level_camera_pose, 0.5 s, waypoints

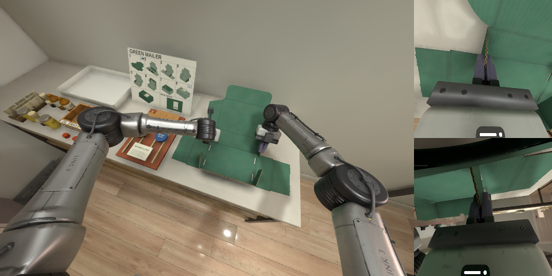R 254 573 299, -17 85 -50, 95 0 -31, 3. L 21 574 374, 15 88 44, 95 0 -31, 2. Base. Head 18 58. Camera 1472, 0 85 53, 100 0 0
R564643325483585450595500469003 L505643343515588544595500469002 B500500500 E500500

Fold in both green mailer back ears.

R564643325483585450595500469000 L505643344515588545595500469026
